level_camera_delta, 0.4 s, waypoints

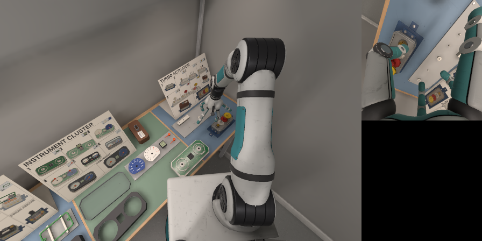R 192 791 596, 1 100 0, -41 0 91, 96, tips 0 -57 147, 112 -37 130, 33 45 147, -33 45 147, -112 -37 130. Camera 1763, 0 83 56, 100 0 0

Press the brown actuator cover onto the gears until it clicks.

R367500479500550500505t500497500i500500500m502503500r498503500l500500499
